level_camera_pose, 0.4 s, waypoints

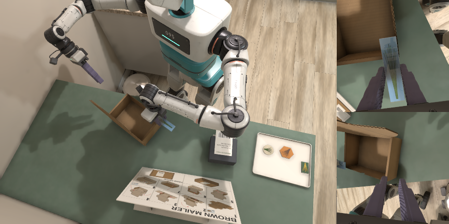R -431 821 537, 39 87 -32, -67 50 55, 24. L -136 905 348, 1 100 0, 62 -1 79, 31. Base. Camera 1023, -10 91 39, 99 11 0
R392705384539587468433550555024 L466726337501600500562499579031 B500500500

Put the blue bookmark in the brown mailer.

R392705384539586468433550555024 L441728347500600500563500578000
